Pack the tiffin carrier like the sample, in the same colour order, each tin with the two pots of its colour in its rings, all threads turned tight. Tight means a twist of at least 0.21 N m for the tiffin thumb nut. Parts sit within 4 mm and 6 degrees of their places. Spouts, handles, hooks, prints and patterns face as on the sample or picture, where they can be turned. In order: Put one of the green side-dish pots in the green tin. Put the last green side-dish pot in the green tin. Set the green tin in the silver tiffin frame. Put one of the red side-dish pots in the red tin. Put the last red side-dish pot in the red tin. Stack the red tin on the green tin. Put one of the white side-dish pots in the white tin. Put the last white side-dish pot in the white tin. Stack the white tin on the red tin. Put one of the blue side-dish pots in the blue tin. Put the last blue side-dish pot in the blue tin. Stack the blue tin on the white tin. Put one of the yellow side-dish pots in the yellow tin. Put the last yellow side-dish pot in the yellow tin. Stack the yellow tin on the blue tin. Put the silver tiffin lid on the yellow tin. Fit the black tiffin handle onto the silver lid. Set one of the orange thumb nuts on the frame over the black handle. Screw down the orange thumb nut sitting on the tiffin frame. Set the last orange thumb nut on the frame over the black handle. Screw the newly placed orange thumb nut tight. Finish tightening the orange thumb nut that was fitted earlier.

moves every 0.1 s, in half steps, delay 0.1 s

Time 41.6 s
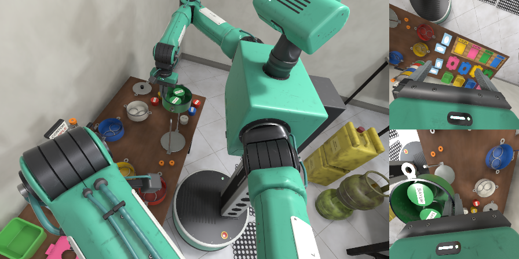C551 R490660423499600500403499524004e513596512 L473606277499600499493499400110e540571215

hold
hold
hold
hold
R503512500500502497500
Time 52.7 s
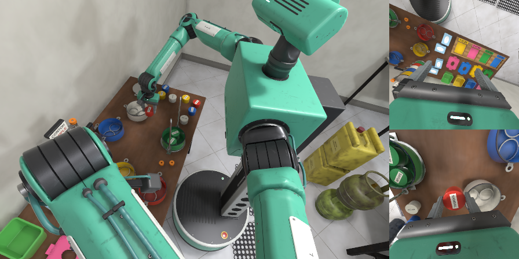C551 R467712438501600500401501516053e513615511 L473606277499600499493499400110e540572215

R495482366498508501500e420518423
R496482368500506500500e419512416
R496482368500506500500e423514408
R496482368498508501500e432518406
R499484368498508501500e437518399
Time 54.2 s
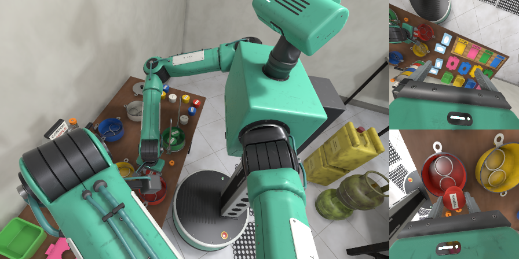C551 R486719350500600500405500531053e481637439 L473606277499600499493499400110e540572215

R523512484
R510504494
hold
hold
hold
hold
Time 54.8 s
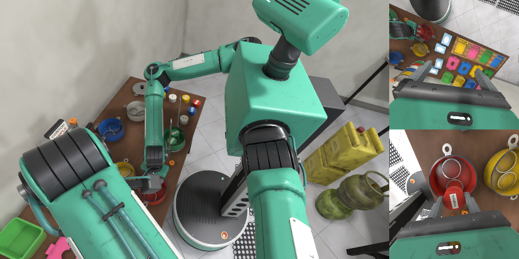C551 R488720348501600500405500531053e482639437 L473606277499600499493499400110e540572215

hold
hold
R501498504
hold
R503498503
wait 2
R501516502
R501536502
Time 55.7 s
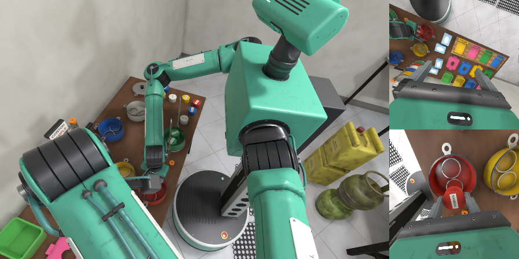C551 R487721348500600500405500531053e482639437 L473606277499600499493499400110e540572215

R500550503498502501500e508520488
R500552503e509522489
R500542503
R504530502
R503520500
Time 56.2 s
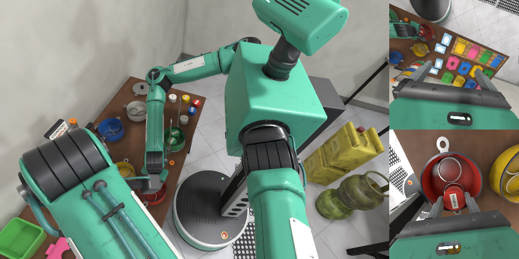C551 R487733349500600500405500532053e485645435 L473606277499600499493499400110e540572215

R501518502
R501510502
hold
hold
R501498502500500500511
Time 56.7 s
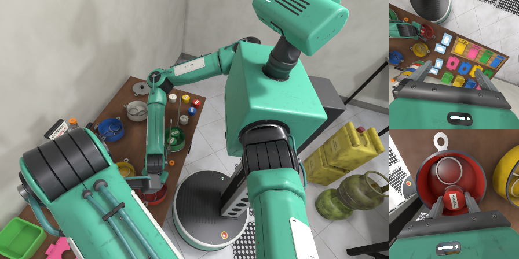C551 R487736349500600500405500532053e485646435 L473606277499600499493499400110e540572215

R501494502
R503476500
R503450503
R502420512
R498400525
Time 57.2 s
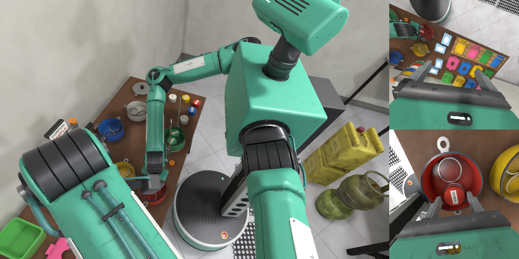C551 R487724350500600500405500532064e483641437 L473606277499600499493499400110e540572215

R496396548502502499500
R491400570502504499500
R488410591500508500500
R485418604500512500500
R483424613500512500500
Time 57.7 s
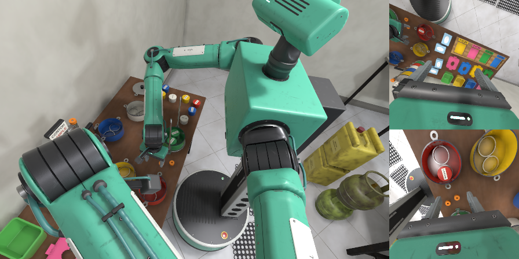C551 R484700371500600499408500538064e481626459 L473606277499600499493499400110e540572215

R484430618502514499500e527440616
R484432621502516499500
R482432619502516499500
R482432622500516500500
R486434624500518500500
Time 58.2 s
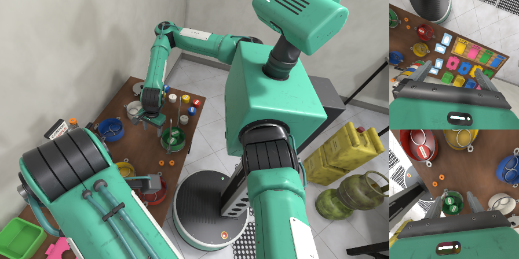C551 R479684398500600499413500550064e492612489 L473606277499600499493499400110e541572215

R496442626502518499500
R504450627502518499500e588458596
R518462631500518500500
R534476631500518500500
R553494628502518499500
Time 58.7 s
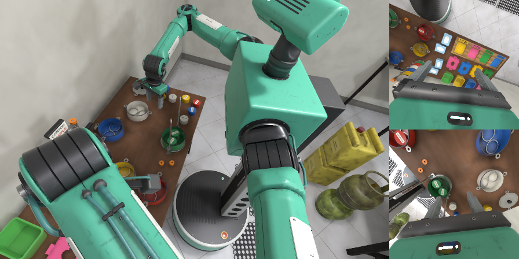C551 R482672435500600499424500565064e518603516 L473606277499600499493499400110e541572215

R566510622503520500500
R577526610503520500500
R585538601500518500500
R591546593500516500500
R594548591502516499500
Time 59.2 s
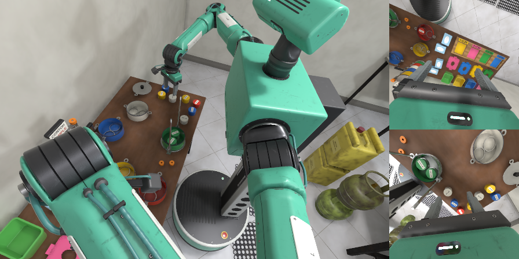C551 R504681463500600500435500576064e557603532 L473606277499600499493499400110e541572215

R594550588502516499500
R593550586500516500500
R593552586500514500500e633476490
R590554586500512500500e621478482
R585562580502510499500e594478481
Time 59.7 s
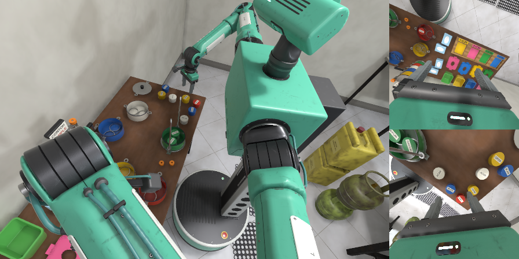C551 R525693483500600500445500583064e594598531 L473606277499600499493499400110e540572215

R576570572501508502500e561478483
R564582561e526488491
R551588549500502500500e496500501
R535588533
R522580520
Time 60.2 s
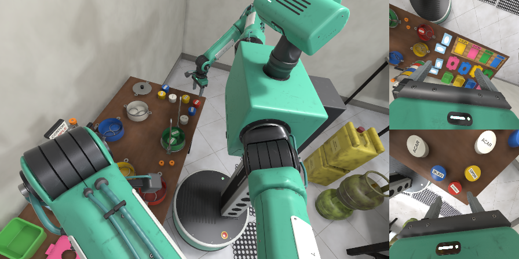C551 R541717499500600500448500585064e599595530 L473606277499600499493499400110e540571215

R512562508
R507540502
R503520500
hold
R502498499
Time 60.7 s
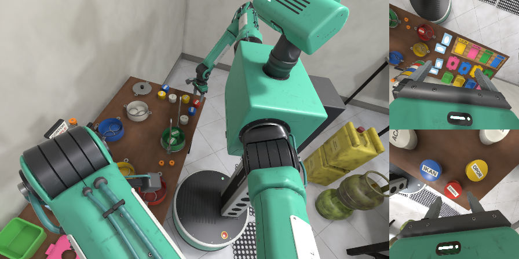C551 R542725499500600500448500585064e591598532 L473606277499600499493499400110e540572215

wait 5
R502498499
hold
hold
R500518497e471508506
R500538494e450516508
R500550494500502500500
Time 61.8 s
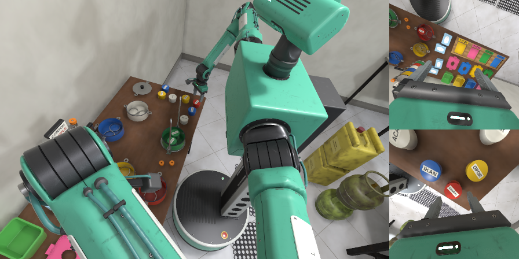C551 R542728499500600500448500585064e586599532 L473606277499600499493499400110e540571215

R502548496
R503536497
R502524499
R502512499
hold
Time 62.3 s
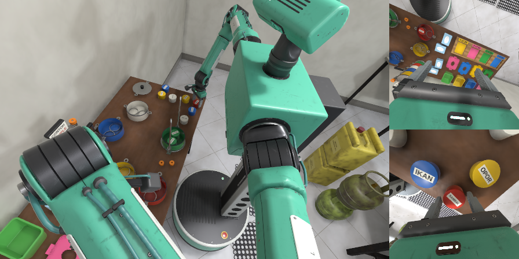C551 R542737498500600500449500586064e577604533 L473606277499600499493499400110e540571215

hold
hold
R502498499500500500492
hold
R503498500500500500492
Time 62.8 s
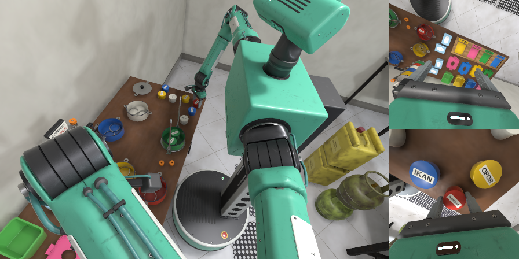C551 R542737498500600500449500586056e577604533 L473606277499600499493499400110e540571215

hold
hold
hold
R502486499500500500492
R502460499
R493432495
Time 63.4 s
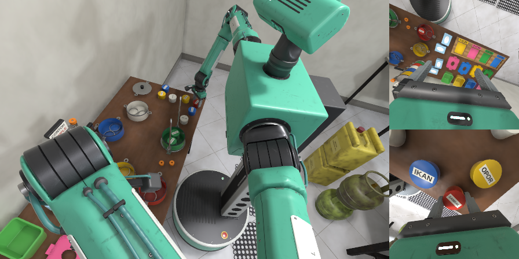C551 R542736498500600500449500586052e580602533 L473606277499600499493499400110e540571215

R483406486
R459400469500498500500
R435410450500494500500
R412426435500490500500
R398442429500490500500
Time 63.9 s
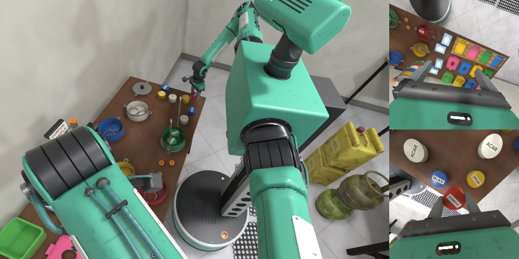C551 R531713491500600500446500584052e586599532 L474606277499600499493499400110e540571215

R393452425500488500500
R392458421500486500500
R391460419500484500500e380540494
R391460419498484501500e377536483
R394462417498484501500
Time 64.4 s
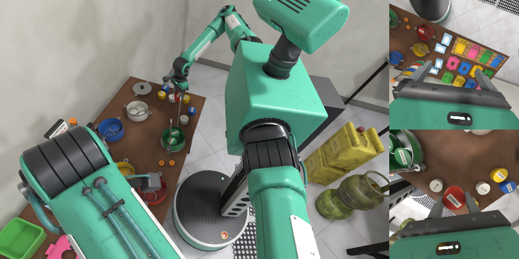C551 R503702471501600500436500577052e557608531 L473606277499600499493499400110e540572215

R394462411500482503500
R404468401501482502500
R416476390500482500500
R431484380500482500500e368514430
R447490372498480501500
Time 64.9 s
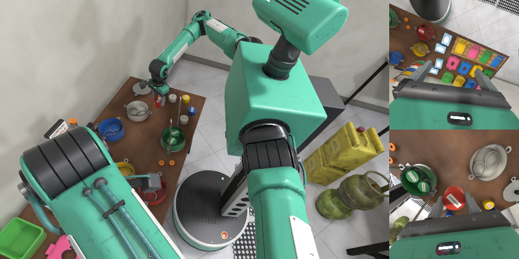C551 R476694441501600500424501565052e522614517 L473606277499600499493499400110e540572215

R467498364500480503500
R484508359498482501500
R501516361500482500500
R512522362500482500500e416532393
R521524363498482501500e424530384
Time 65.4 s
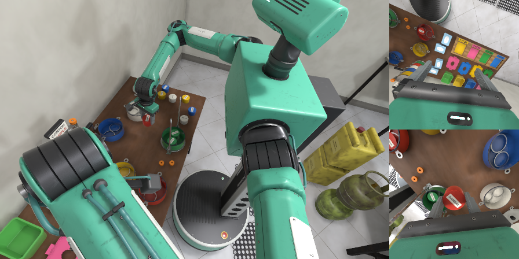C551 R471696409501600501415500552052e496621492 L473606277499600499493499400110e541572215

R524524363498482501500
R524524363498484501500
R524524363500486500500
R522524364500486500500
R522524364498486501500
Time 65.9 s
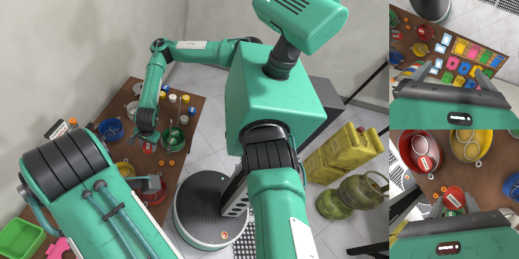C551 R477704368501600501407500538052e482630459 L473606277499600499493499400110e541572215

R523530369498490501500
R521534376498492501500
R518542394
R515548415
R509548443
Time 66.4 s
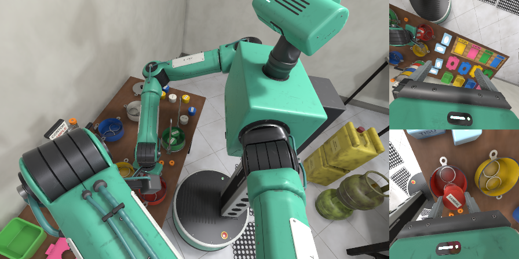C551 R482713340500600501405500532052e482639428 L473606276499600499493499400110e540571215

R505540472
R502528493
R502512499
hold
hold
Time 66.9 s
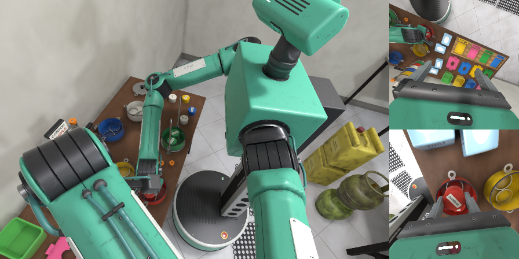C551 R483721333500600500405500532052e484642423 L473606277499600499493499400110e540571215

hold
hold
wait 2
R503498503
R504498505
R502498506
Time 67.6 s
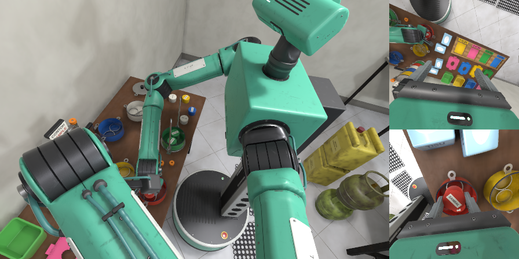C551 R483721333500600500405500532052e484642424 L473606277499600499493499400110e540571215

hold
hold
hold
R501516502
R500536503499498498500
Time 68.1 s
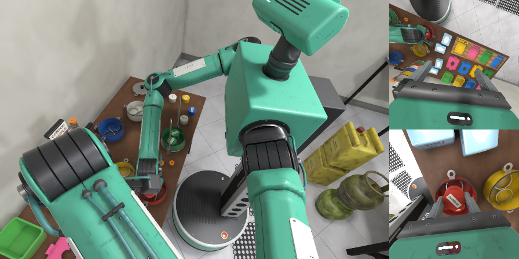C551 R483722334500600500405500532052e484643424 L473606277499600499493499400110e540571215

R498550504
R500550503
R501540502
R501528502
R503522503
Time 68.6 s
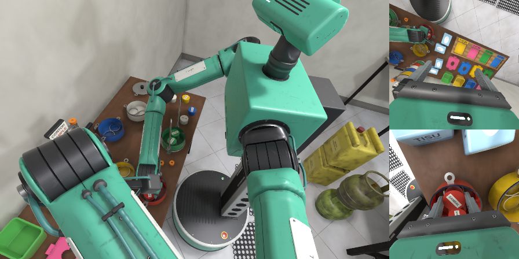C551 R482734334501600500405501531052e487648422 L473606277499600499493499400110e540571215

R501518502
R503510500
hold
hold
R501498502500500500512
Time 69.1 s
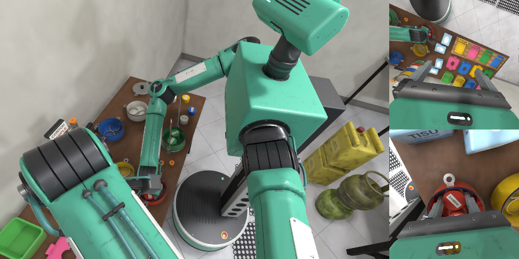C551 R482736334500600500405500531052e488650422 L473606277499600499493499400110e540571215

R501494502
R501478502
R503458503
R501432504
R495418509
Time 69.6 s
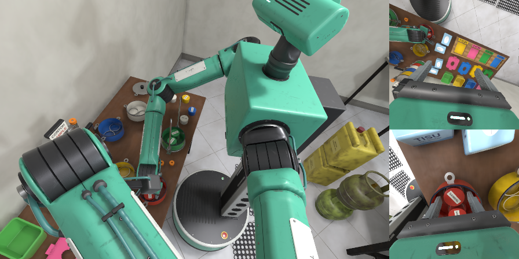C551 R482728334500600500405500531064e486646423 L473606277499600499493499400110e540571215

R475428529
R457454549
R451486554
R458512546
R470522533
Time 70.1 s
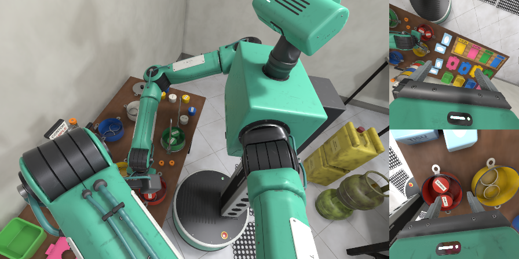C551 R471720345501600500405501531064e482639433 L473606277499600499493499400110e540571215

R482518523
R492508512
hold
hold
hold
hold
